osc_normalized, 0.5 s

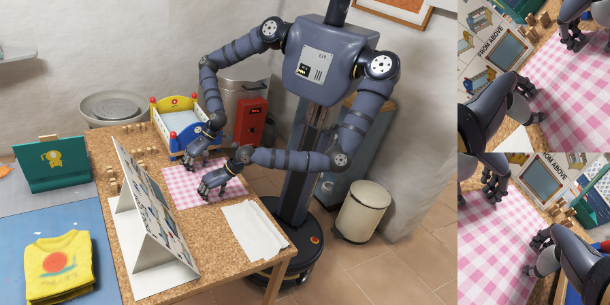R 461 -226 15, 1 0 -100, 99 -13 1, 46, tips 14 8 124, 21 66 125, 4 72 125, -12 65 122, -28 90 109. L 525 -73 15, 1 -1 -100, -79 61 -1, 43, tips 15 -10 124, 21 -67 125, 4 -67 125, -12 -64 122, -27 -66 109. Base. Camera 1195 518 859, -64 -51 -58, -68 73 11

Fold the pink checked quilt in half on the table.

[0.000, 0.000, 0.000, 0.000, 0.000, 0.000, 0.93, 0.002, 0.087, -0.024, -0.001, -0.068, -0.013, 0.000, -0.068, -0.010, 0.000, -0.056, 0.000, 0.000, -0.017, 0.000, 0.000, 0.000, 0.000, 0.000, 0.000, 0.000, 1.00, 0.003, -0.080, -0.016, 0.001, 0.075, -0.011, 0.001, 0.071, -0.004, -0.001, 0.073, 0.001, -0.003, 0.074, 0.001, 0.000, 0.000, 0.000]
